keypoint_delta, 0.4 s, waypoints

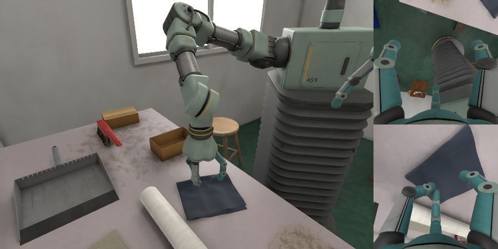R 28 425 474, -1 100 0, 63 1 -78, 37, tips 0 -10 146, 52 30 146, -9 5 146. L 407 179 422, 0 100 0, -98 0 18, 142, tips 0 82 147, 71 -41 147, -71 -41 147. Camera 480, -1 46 89, 100 2 0

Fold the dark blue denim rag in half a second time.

R495541499503500496496499502t500499500i500500500m500500500 L500500501501499500501499500
